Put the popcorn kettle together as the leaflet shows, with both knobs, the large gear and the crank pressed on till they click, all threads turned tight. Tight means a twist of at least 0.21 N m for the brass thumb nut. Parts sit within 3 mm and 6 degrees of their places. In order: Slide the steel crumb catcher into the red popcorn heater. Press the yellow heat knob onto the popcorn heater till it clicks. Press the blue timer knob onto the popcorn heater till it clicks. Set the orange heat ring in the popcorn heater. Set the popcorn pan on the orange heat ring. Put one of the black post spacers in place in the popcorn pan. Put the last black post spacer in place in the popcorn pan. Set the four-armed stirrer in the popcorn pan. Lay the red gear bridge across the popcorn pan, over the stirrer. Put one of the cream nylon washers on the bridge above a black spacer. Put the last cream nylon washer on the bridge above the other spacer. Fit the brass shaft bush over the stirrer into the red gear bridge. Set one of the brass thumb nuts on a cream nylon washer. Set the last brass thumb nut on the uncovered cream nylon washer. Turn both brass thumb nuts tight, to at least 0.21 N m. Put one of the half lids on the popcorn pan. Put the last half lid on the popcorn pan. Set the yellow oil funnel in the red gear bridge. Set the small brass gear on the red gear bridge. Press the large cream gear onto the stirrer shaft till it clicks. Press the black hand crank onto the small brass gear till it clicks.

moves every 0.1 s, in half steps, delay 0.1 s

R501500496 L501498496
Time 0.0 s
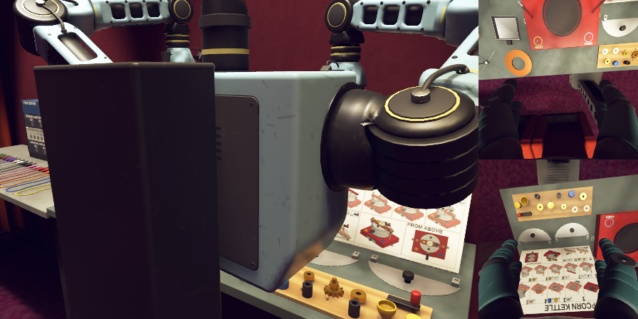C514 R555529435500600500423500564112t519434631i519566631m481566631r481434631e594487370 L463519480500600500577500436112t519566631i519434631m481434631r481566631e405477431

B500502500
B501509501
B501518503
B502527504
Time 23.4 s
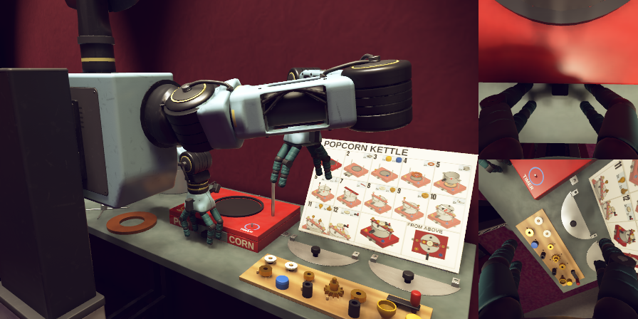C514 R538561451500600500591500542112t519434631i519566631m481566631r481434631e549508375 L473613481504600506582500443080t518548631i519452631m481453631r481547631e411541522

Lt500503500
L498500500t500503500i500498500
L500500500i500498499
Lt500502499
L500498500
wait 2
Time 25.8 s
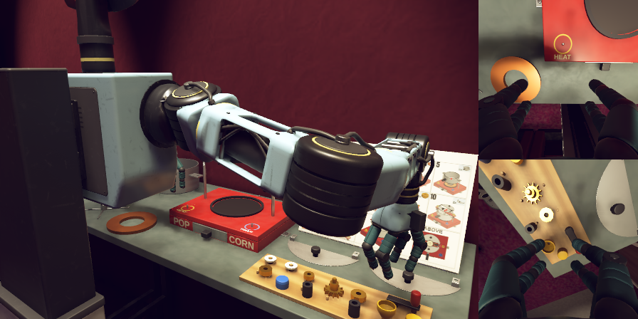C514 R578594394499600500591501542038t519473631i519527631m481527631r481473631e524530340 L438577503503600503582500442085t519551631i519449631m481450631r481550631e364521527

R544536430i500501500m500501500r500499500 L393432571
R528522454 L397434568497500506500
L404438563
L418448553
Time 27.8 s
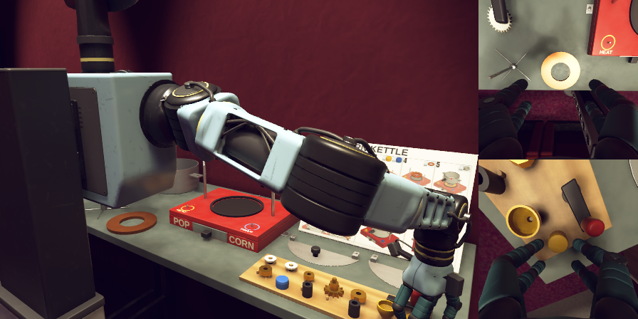C514 R584612384500600500591499542040t519472631i519528631m481528631r481472631e526530341 L415561520500600500582500442085t519551631i519449631m481450631r481550631e339516511

hold
hold
Rt500505500i500489500m500489500r500511500
hold
Rt500505500i500495500m500495500r500505500
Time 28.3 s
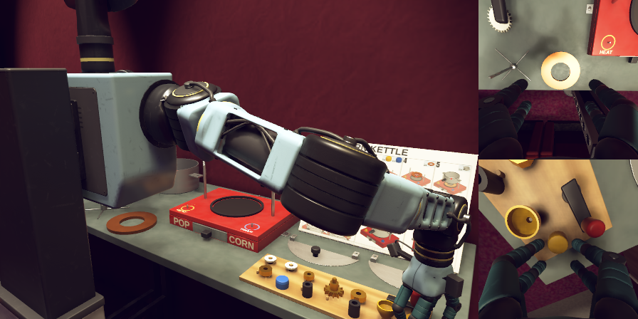C514 R584612385501600501591499542030t519476631i519522631m481522631r481478631e526530341 L415561520500600500582500442085t519551631i519449631m481450631r481550631e339516511

Rt500505500i500496500m500496500r500504500
Rt500503499i500496499m500496499r500504499
Rt500506498i500488496m500490497r500510497
Rt500510496i500482493m500485494r500515494
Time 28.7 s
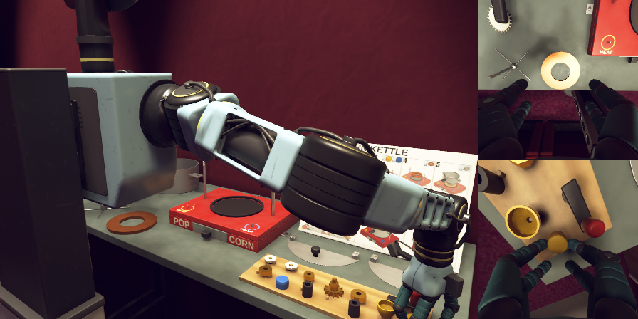C514 R584612385501600501591499542026t519478631i519520631m481516630r481484630e526530341 L415561520500600500582500442085t519551631i519449631m481450631r481550631e339516511

Ri500482493
Rt500511496i500482493m500490496r500510496
R498496500t500511497m500495498
R498478500m500496499r500504499
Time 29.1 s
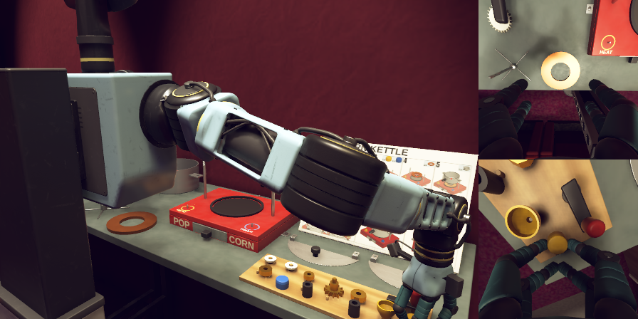C514 R584612385501600500591499542024t519479630i519519631m481506627r481494627e526530341 L415561520500600500582500442085t519551631i519449631m481450631r481550631e339516511

R498456502
R493436505
R484428513
R469436527
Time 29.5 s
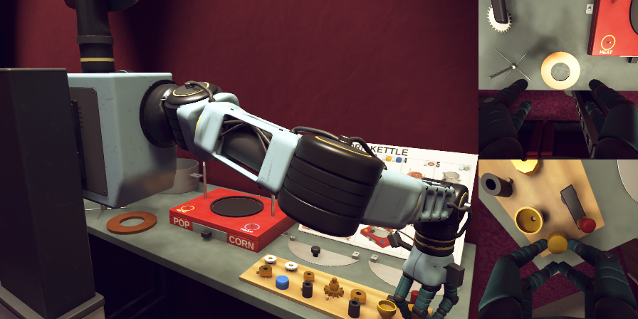C514 R583605385501600501591499542024t519479630i519519631m481506627r481494627e524529340 L415561520500600500582500442085t519551631i519449631m481450631r481550631e339516511

R452450545e487504492
R432468566e494504497
R415480583e502504502
R403488595e511498508
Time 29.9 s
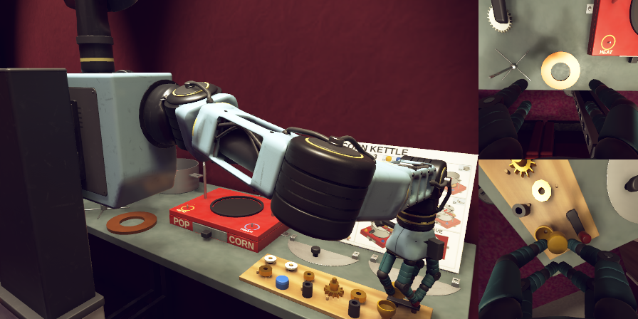C514 R574598394501600500591499542024t519479630i519519631m481506627r481494627e523530338 L415561520500600500582500442085t519551631i519449631m481450631r481550631e339517511

R396490600500500502500e522496516
R393492604e533488522
R393492606e545482532
R393494606e558474544
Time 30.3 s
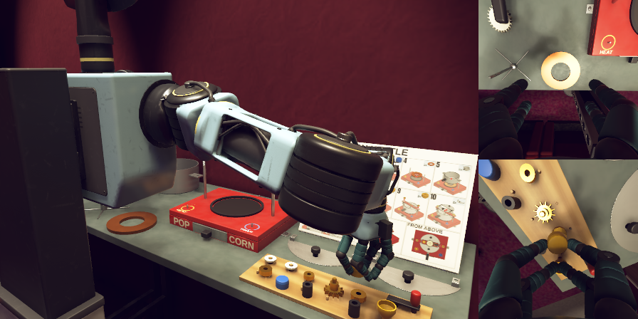C514 R557597412501600500591499542024t519479630i519519631m481506627r481494627e527528341 L415561520500600500582500442085t519551631i519449631m481450631r481550631e339516511

R392494604e567468560
R392494604e575464573
R392494604e580462592
R391494606e581464611
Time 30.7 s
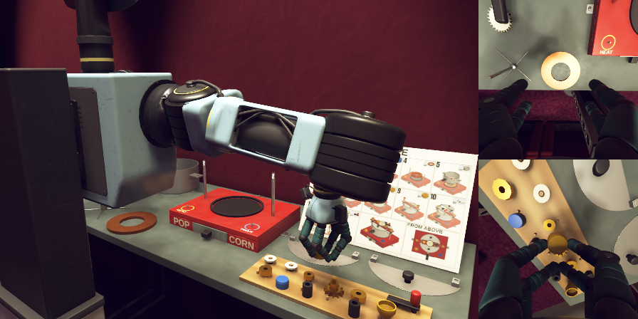C514 R543596426501600499591499542024t519479630i519519631m481506627r481494627e538523352 L415561520500600500582500442085t519551631i519449631m481450631r481550631e339517511

R391494606
R391494606
R392494604
R391494606
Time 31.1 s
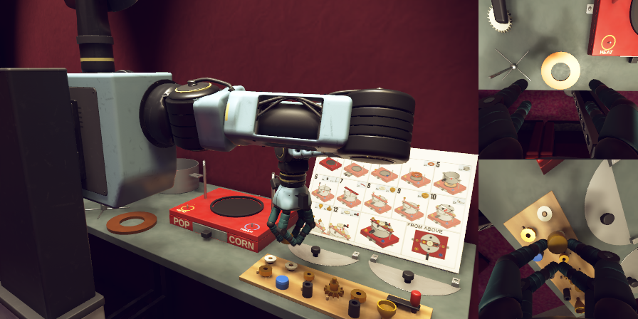C514 R527595442501600500591499542024t519479630i519519631m481506627r481494627e549518373 L415561520500600500582500442085t519551631i519449631m481450631r481550631e339516511

R391494606
R391494606e512480674
R389494605
R391492606502500500500
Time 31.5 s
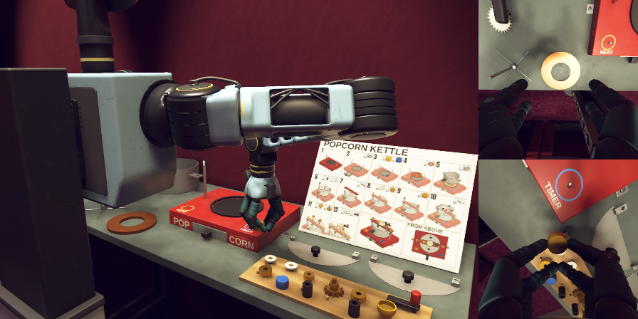C514 R511595458501600500591499542024t519479630i519519631m481506627r481494627e552515399 L414561520500600500582500442085t519551631i519449631m481450631r481550631e339517511

R391492606
R391492606
R391494606e440506644
R391494606e431506633
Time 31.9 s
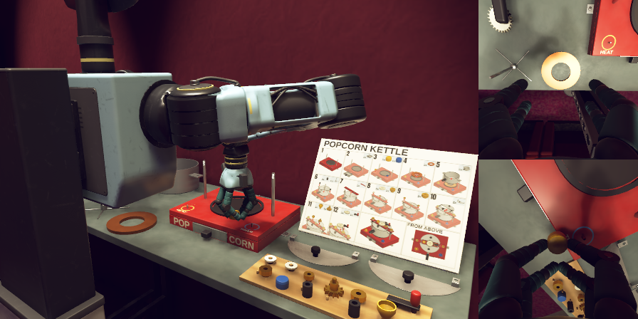C514 R495594474501600499591499542024t519479630i519519631m481506627r481494627e546515423 L414561520500600500582500442085t519551631i519449631m481450631r481550631e339517511

R391494606e420508625
R393492606e414512613
R393492606e403514608
R393492604e399516597
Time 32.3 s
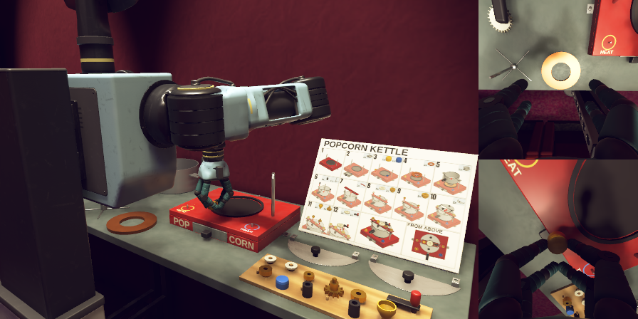C514 R476593492501600499591499542024t519479630i519519631m481506627r481494627e533516442 L414561520500600500582500442085t519551631i519449631m481450631r481550631e339517511

R398496599e394514586
R410504588e401518569
R425512573
R447524552
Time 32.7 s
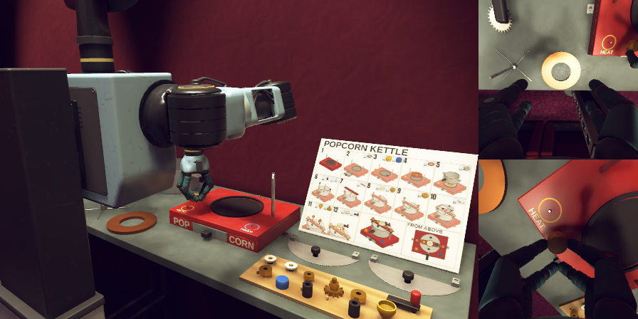C514 R464593505501600499591500542024t519479630i519519631m481506627r481494627e518519454 L414561520500600500582500442085t519551631i519449631m481450631r481550631e339516511

R466532533
R481528517
hold
hold
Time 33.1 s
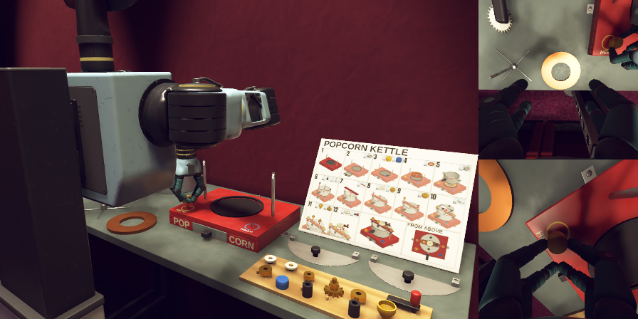C514 R460597509501600500591500542024t519479630i519519631m481506627r481494627e512522457 L414561520500600500582500442085t519551631i519449631m481450631r481550631e339516511

hold
R500500498
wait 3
R503500496
R505500495t500510498i500481493
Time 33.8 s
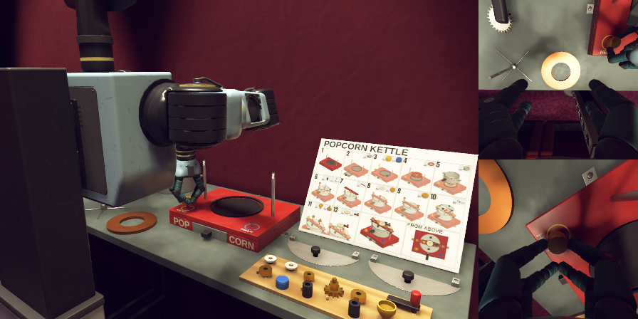C514 R459598509500600500591500542024t519479630i519519631m481506627r481494627e512523457 L414561520500600500582500442085t519551631i519449631m481450631r481550631e339516511

hold
hold
hold
hold
R500496500t500510497i500483494m500497499r500503499
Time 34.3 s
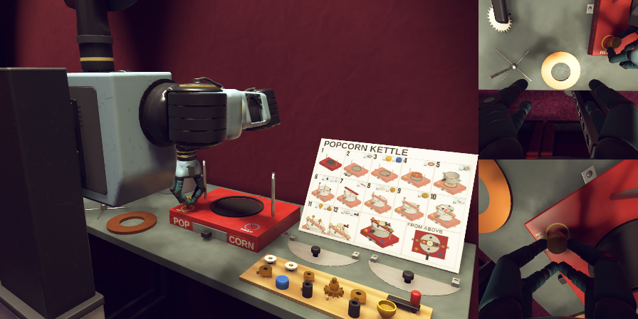C514 R460598509500600500591499542024t519478631i519519631m481506627r481494627e512523456 L414561520500600500582500442085t519551631i519449631m481450631r481550631e339516511

R500496500500500502500i500484494
Rt500509497m500498499r500502499
R500500500
R500504498
R500510498
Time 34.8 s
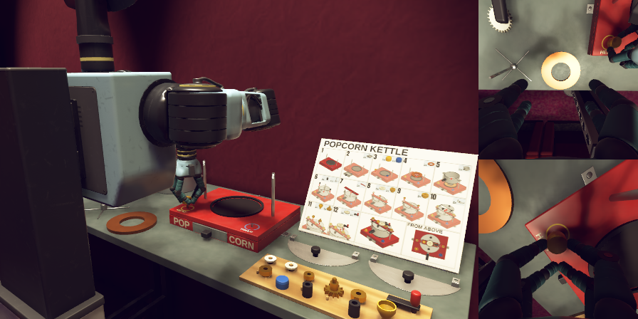C514 R460598509500600500591500542024t519478631i519519631m481507627r481493627e512523456 L414561520500600500582500442085t519551631i519449631m481450631r481550631e339516511

R500512498t500510497i500482493m500496498r500504498
R500514498t500511497
hold
Rr500504498
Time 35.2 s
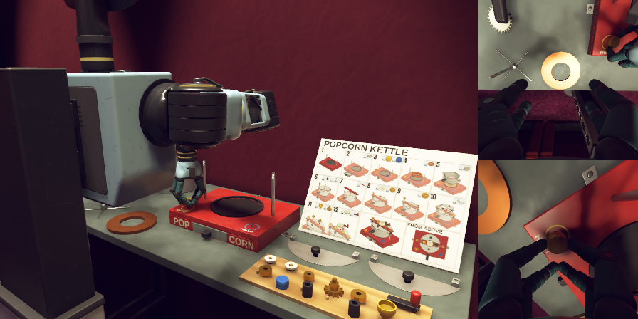C514 R460600510500600500591500542024t519479631i519519631m481506627r481494627e512524457 L414561520500600500582500442085t519551631i519449631m481450631r481550631e339516511

hold
hold
hold
hold
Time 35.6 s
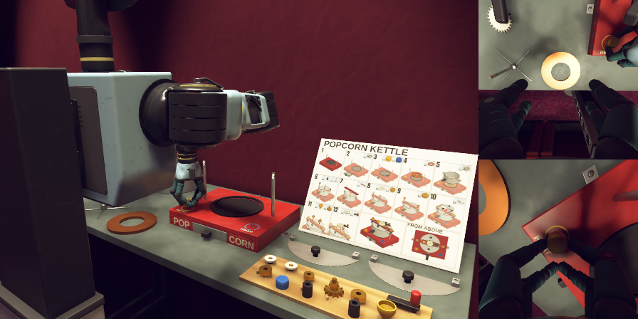C514 R460600510500600500591500542024t519479631i519519631m481506627r481494627e512524457 L414561520500600500582500442085t519551631i519449631m481450631r481550631e339516511

R501506496t500513496i500478491m500492497r500507497
R501512496t500520492i500468484m500483490r500517490
R501516496t500522491i500466481m500481488r500519488
R499516496t500522491i500465481m500481488r500520488
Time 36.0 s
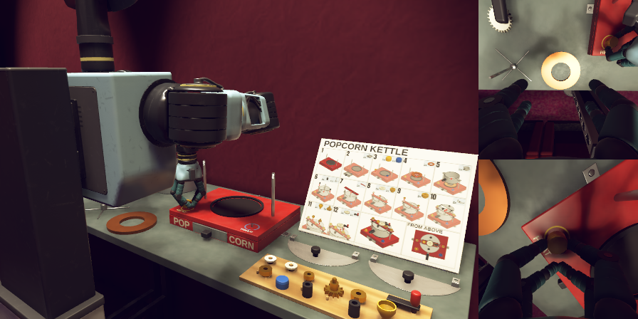C514 R460602510500600500591500542023t519480630i519519631m481505627r481495627e512525457 L414561520500600500582500442085t519551631i519449631m481450631r481550631e339516511

R499516496
R499516496
R501518496
R500520498
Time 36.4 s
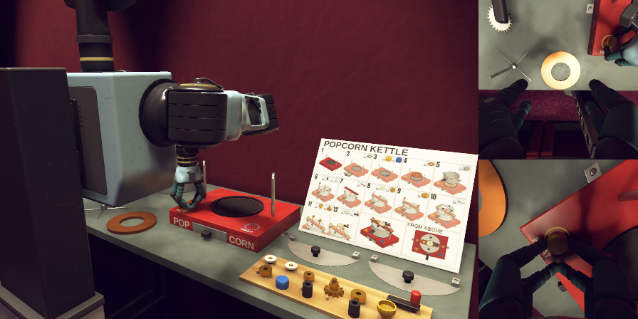C514 R460603509500600501591500542022t519480630i519519631m481505627r481495627e511526457 L414561520500600500582500442085t519551631i519449631m481450631r481550631e339516511

hold
hold
Rt500522491m500480488r500520488
hold
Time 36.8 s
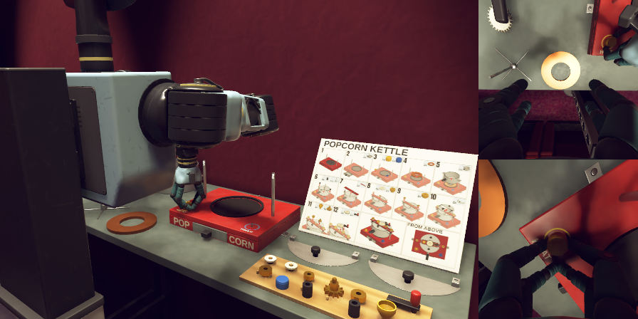C514 R460603510499600501591500542022t518480630i519518630m481505627r481495627e511526456 L414561520500600500582500442085t519551631i519449631m481450631r481550631e339516511

hold
R503508496
R503502496
R503496496i500466482m500481488r500519488
R501490496
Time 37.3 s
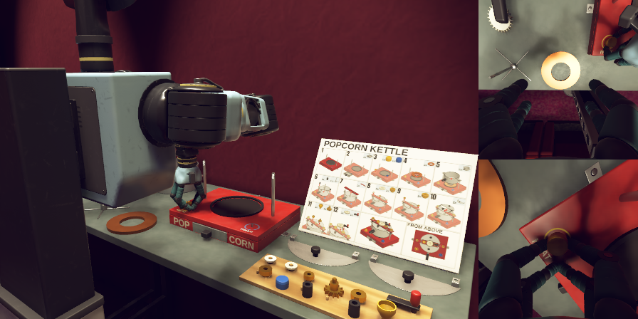C514 R460603510499600501591500542022t518480630i519518630m481505627r481495627e511526456 L414562520500600500582500442085t519551631i519449631m481450631r481550631e339516511

R501486496t500521491i500467483m500482489r500518489
R501484496
hold
hold
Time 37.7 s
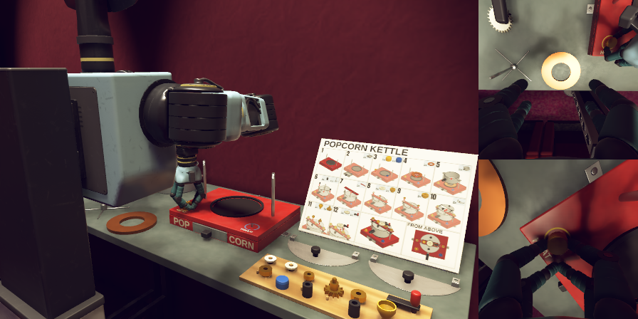C514 R460603509500600499591500542023t518480630i519519631m481505627r481495627e511526457 L414562520500600500582500442085t519551631i519449631m481450631r481550631e339516511

hold
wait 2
Rt500511496i500482493m500491495r500509495
Rt500499500i500499500m500501500r500501500
Rt500498500i500502500m500502500r500498500
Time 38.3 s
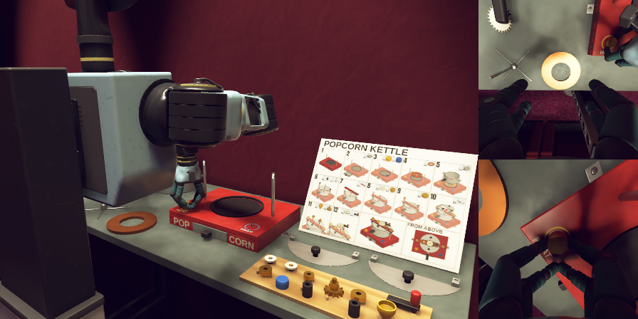C514 R460602509500600499591500542024t518479630i519520632m481505627r481494627e511525457 L414561520500600500582500442085t519551631i519449631m481450631r481550631e339516511

Rt500496500i500504499m500504500r500496500
Rt500492500i500509499m500514502r500485502
Rt500492500i500508499m500516503r500483503
Rt500497501i500505500m500515503r500484503
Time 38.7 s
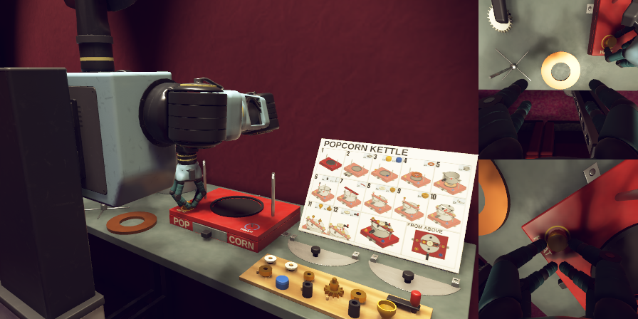C514 R460601509500600500591500542036t518473630i519525631m481514628r481486628e512525456 L414561520500600500582500442085t519551631i519449631m481450631r481550631e339516511

Rm500510502r500490502
R501496496m500506501r500494501
R501484496m500504501
R500472498
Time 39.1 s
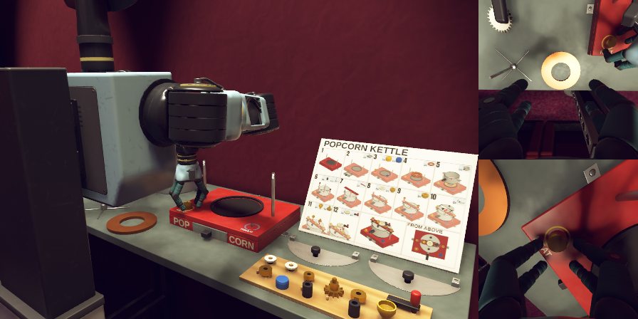C514 R460601509500600500591500542041t518472631i519529631m481526631r481474631e512525456 L414561520500600500582500442085t519551631i519449631m481450631r481550631e339516511

R500462498
R500460498i500499500m500501500r500499500e504476499
R503470496
hold
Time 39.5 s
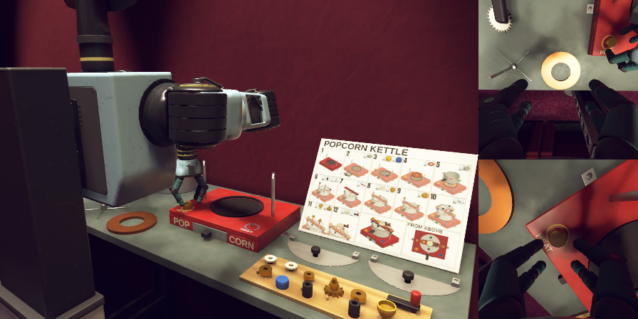C514 R460595509500600500591500542040t518472631i519528631m481528631r481473631e513522456 L414561520500600500582500442085t519551631i519449631m481450631r481550631e339516511

R501492496
hold
hold
R500498498
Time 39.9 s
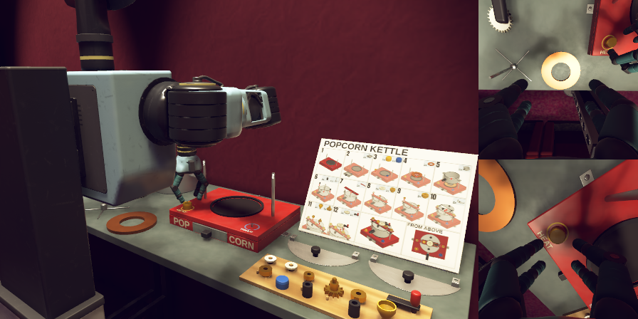C514 R460595509500600500591500542040t518472631i519528631m481528631r481472631e513521456 L414561520500600500582500442085t519551631i519449631m481450631r481550631e339516511

Re498498502 Le500504500
R500490498e498490502 L500490498e500496500
R500476498e498476502 L500476498e500480500
R500456498e498460500 L500456498e500460500
R501438496e500444500 L501438496e500446500
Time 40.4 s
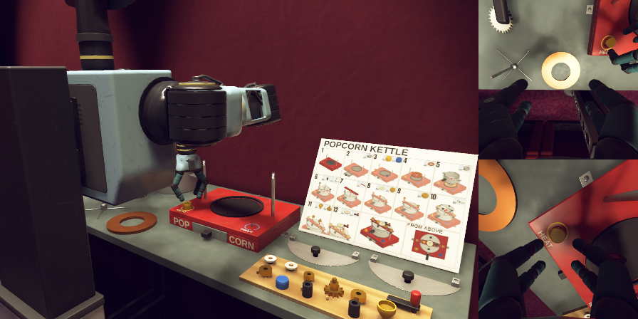C514 R460592510500600500591500542040t518472631i519528631m481528631r481472631e513518456 L414559520500600500582500442085t519551631i519449631m481450631r481550631e339514511

R501428496e500438500 L501426496e502440502
R501430496e500438500 L501430496e502440500
R501436496e498442500 L501436496e500442500
R500442498e498444502 L500442498e500444500
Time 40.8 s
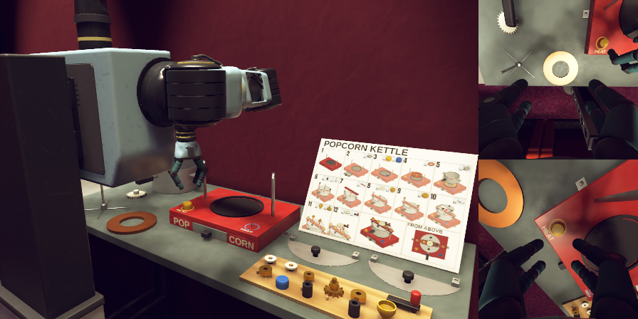C514 R460581509500600500591500542040t518472631i519528631m481528631r481472631e513509456 L414548520500600500582500442085t519551631i519449631m481450631r481550631e339504511

R500446498e498446502 L500446498e500446500
R500446498e498448502 L500446498e500448500
R501450496e498452500 L501450496e500450500
R501456496e498456502 L501456496e500452500
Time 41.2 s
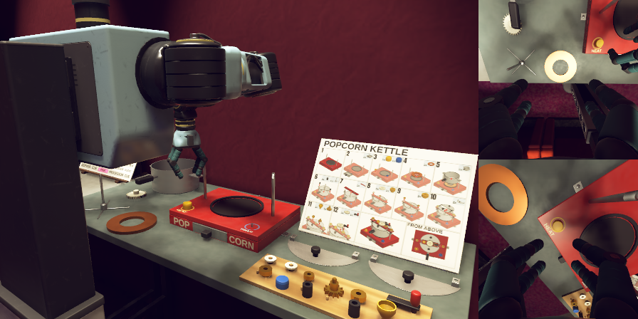C514 R460573510500600500591500542040t518472631i519528631m481528631r481472631e513500456 L414540520500600500582500442085t519551631i519449631m481450631r481550631e339496511

R501470496e498466502 L501470496e498460500
hold
hold
hold
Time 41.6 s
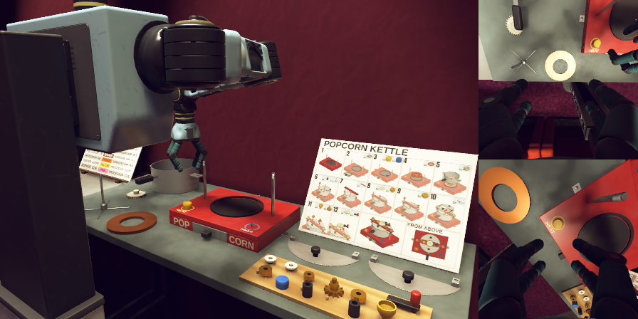C514 R460570509500600500591500542040t518472631i519528631m481528631r481472631e513496456 L414537520500600500582500442085t519551631i519449631m481450631r481550631e339491511

hold
R513502480500504500500
R527510458500508500500
R546520431500516500500
R562526407500522500500
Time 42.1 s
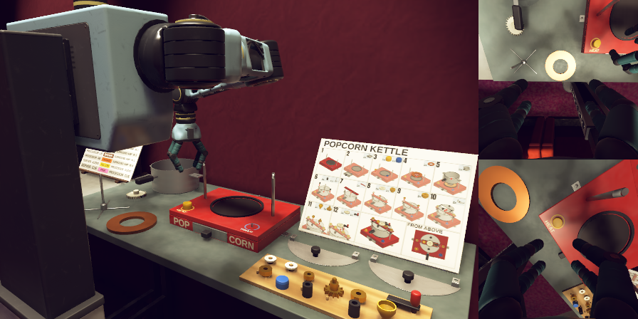C514 R462570507500600500592500540040t518472631i519528631m481528631r481472631e517496454 L414537520500600500582500442085t519551631i519449631m481450631r481550631e339491511

R573532391500526500500e590498436
R579534379500528500500e594494424
R582538374498530500500e589498417
R582540372498530500500e584500411
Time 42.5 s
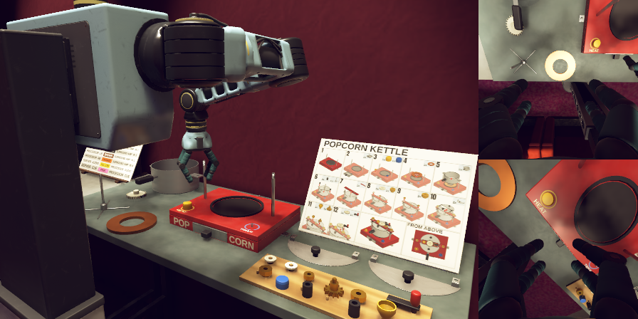C514 R475576489500600501597500526040t518472631i519528631m481528631r481472631e532495443 L414537520500600500582500442085t519551631i519449631m481450631r481550631e339491511

R582538372498530500500e579504402
R584538372498530500500e575502393
R584538372498532500500e570504382
R584538370498532500500e559506376
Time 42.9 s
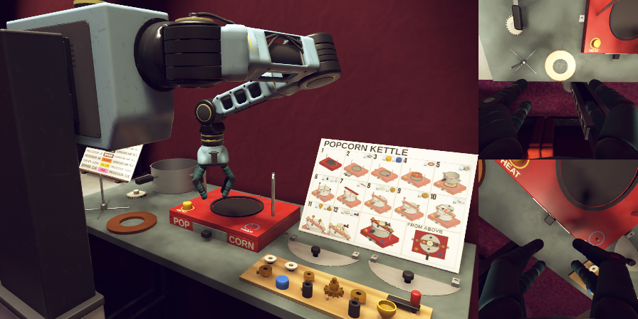C514 R486581472500600501599500512040t518472631i519528631m481528631r481472631e544496427 L414537520500600500582500442085t519551631i519449631m481450631r481550631e339491511

R582540372498532500500e552520361
R580540371498530500500e544536335
R580540371498530500500e528542318
R582540372498530500500e510536309
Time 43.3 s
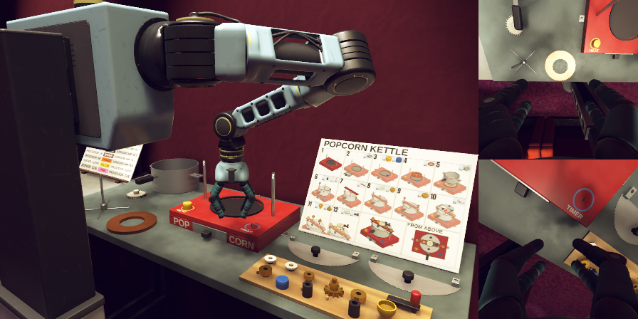C514 R500588451499600501600501493040t518472631i519528631m481528631r481472631e551500404 L414537520500600500582500442085t519551631i519449631m481450631r481550631e339491511

R584538372498530500500e491518312
R584538374498530500500
R579538377498530498500
R574536385498528498500
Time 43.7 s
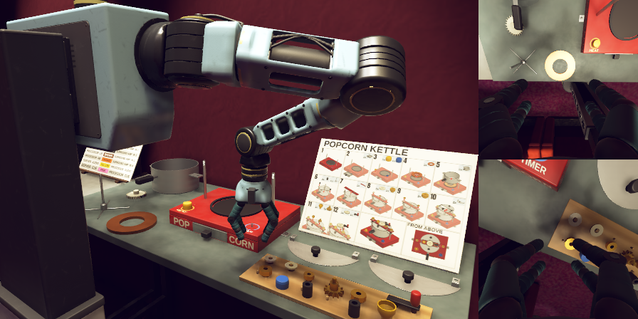C514 R512594434499600501598501480040t518472631i519528631m481528631r481472631e549502375 L414536520500600500582500442085t519551631i519449631m481450631r481550631e339491511

R563530403500524498500
R549522423500518498500
R531514450
hold
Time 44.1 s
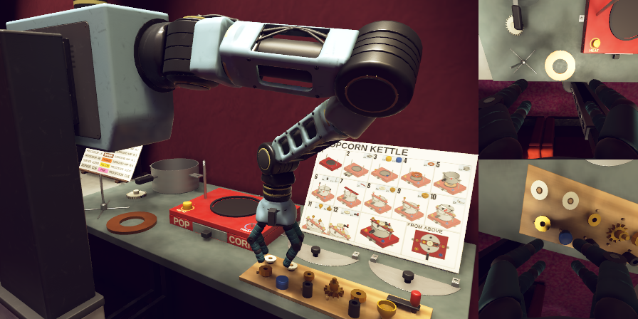C514 R522598420500600501595501468040t518472631i519528631m481528631r481472631e543499360 L414536520500600500582500442085t519551631i519449631m481450631r481550631e339491511

R506502489
hold
hold
hold
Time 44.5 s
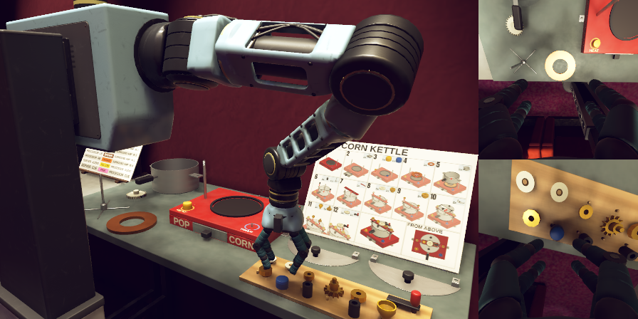C514 R523599418500600501594500466040t518472631i519528631m481528631r481472631e542499359 L414536520500600500582500442085t519551631i519449631m481450631r481550631e339491511

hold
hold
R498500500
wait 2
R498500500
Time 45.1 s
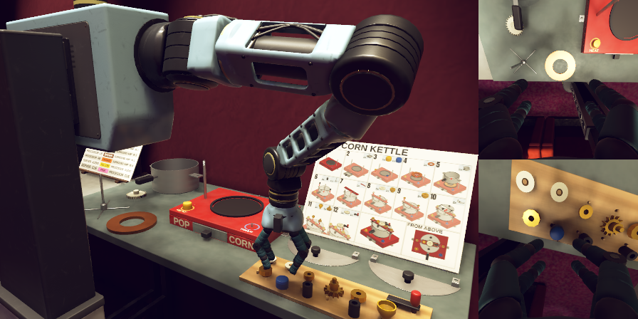C514 R523599418500600501594500466040t518472631i519528631m481528631r481472631e542499359 L414536520500600500582500442085t519551631i519449631m481450631r481550631e339491511

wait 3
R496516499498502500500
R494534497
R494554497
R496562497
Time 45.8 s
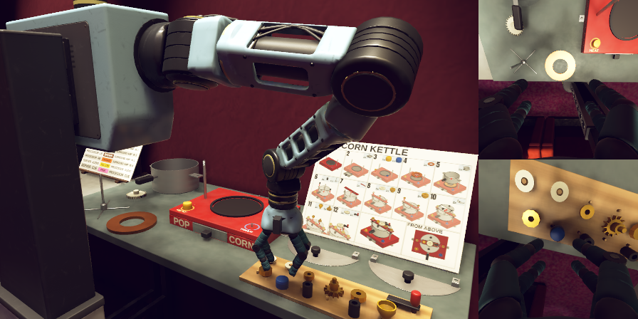C514 R523602418500600500594500466040t518472631i519528631m481528631r481472631e544500362 L414536520500600500582500442085t519551631i519449631m481450631r481550631e339491511

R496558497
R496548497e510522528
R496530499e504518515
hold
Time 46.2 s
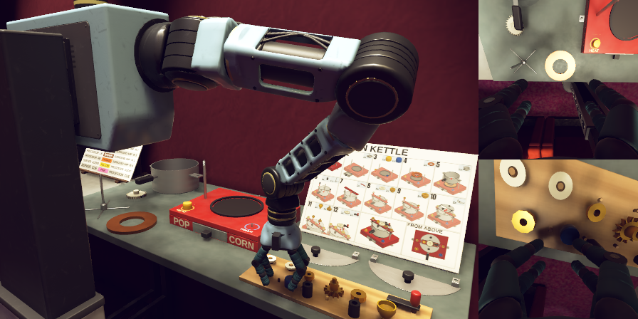C514 R523610418501600500594499465041t518472631i519529631m481528631r481472631e546503367 L414536520500600500582500442085t519551631i519449631m481450631r481550631e339491511

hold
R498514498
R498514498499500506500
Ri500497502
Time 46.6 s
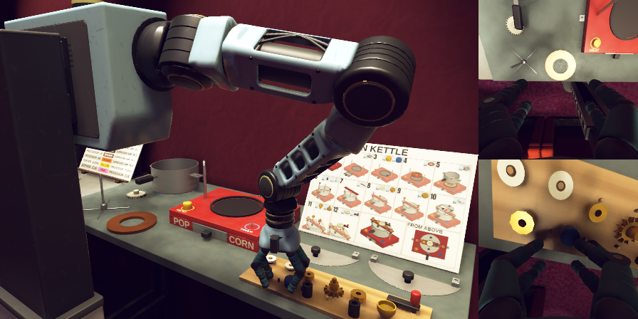C514 R522610418503600500594498465041t518472631i519529630m481528631r481472631e546504367 L414536520500600500582500442085t519551631i519449631m481450631r481550631e339491511

hold
Ri500497503
R498510498
R498496498
R500480498i500496503
